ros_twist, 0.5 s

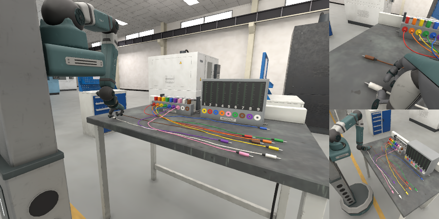R 406 237 15, 5 53 -85, 100 -10 0, 11, tips 17 28 106, 17 66 108, 6 44 74. Base. Camera -201 -573 260, 81 56 -20, 57 -82 0

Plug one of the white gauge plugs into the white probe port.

twist: {linear: {x: 0.006, y: 0.014, z: -0.039}, angular: {x: 0.00, y: 0.00, z: 0.03}}
gripper: {position: 0.004}
thumb: {thumb_x: 0.001, thumb_y: 0.009, thumb_z: 0.001}
index: {index_x: 0.003, index_y: -0.013, index_z: 0.000}
middle: {middle_x: 0.000, middle_y: 0.000, middle_z: 0.000}
cmd_vel: {linear: {x: 0.000, y: 0.000}, angular: {z: 0.000}}
